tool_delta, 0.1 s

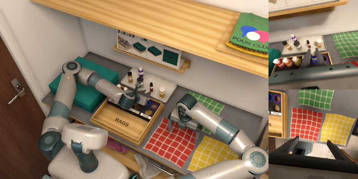R 162 1209 699, 0 100 0, 86 0 -51, 128. L -12 1269 1028, 40 62 68, 86 0 -50, 22. Base. Camera 1404, -5 77 64, 100 7 0

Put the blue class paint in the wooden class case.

R500500500 L495500504500500500498 B500500500
